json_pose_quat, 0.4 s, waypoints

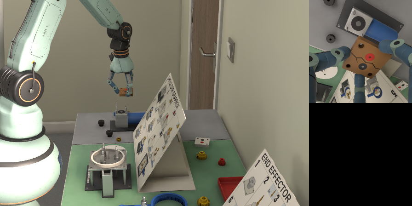R 405 181 177, 5 2 -100, 93 -37 4, 50, tips 0 -25 145, 35 18 147, -31 16 147. Base. Camera -162 -1460 878, 36 84 -40, 92 -39 0
{"arm": {"position": [0.405, 0.181, 0.177], "rotation": [0.005, 0.828, 0.560, 0.029], "gripper": 0.050, "thumb": [0.000, -0.025, 0.145], "index": [0.035, 0.018, 0.147], "middle": [-0.031, 0.016, 0.147]}, "base": [0.000, 0.000, 0.000]}

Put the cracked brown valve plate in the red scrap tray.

{"arm": {"position": [0.449, 0.072, 0.253], "rotation": [0.039, 0.908, 0.388, 0.152], "gripper": 0.036, "thumb": [0.000, -0.017, 0.143], "index": [0.017, 0.010, 0.142], "middle": [-0.014, 0.010, 0.142]}}
